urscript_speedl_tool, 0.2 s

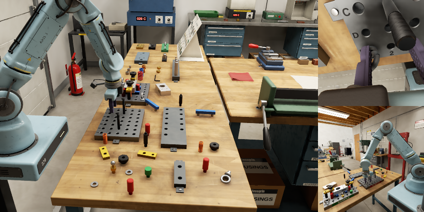R -190 560 1113, 0 100 0, -6 0 -100, 47. Base. Camera 600, 1 45 89, 100 -2 0

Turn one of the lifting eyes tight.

speedl(in_tool([-0.022, 0.056, 0.000, 0.00, 0.00, 0.00]), a=5)
rq_move(88)
set_base([0.000, 0.000, 0.00])
